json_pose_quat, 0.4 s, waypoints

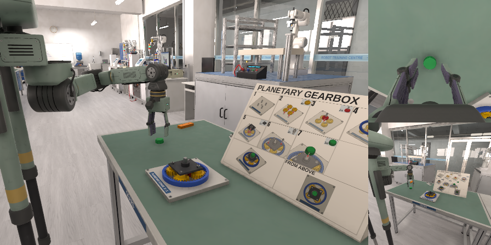R 595 16 50, 0 0 -100, 63 -78 0, 55. Base. Camera 233 -858 354, 47 84 -27, 87 -49 0
{"arm": {"position": [0.595, 0.016, 0.050], "rotation": [0.001, -0.943, -0.334, 0.000], "gripper": 0.055}, "base": [0.000, 0.000, 0.000]}

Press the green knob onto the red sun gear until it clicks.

{"arm": {"position": [0.596, 0.015, 0.023], "rotation": [0.001, -0.942, -0.335, 0.000]}}
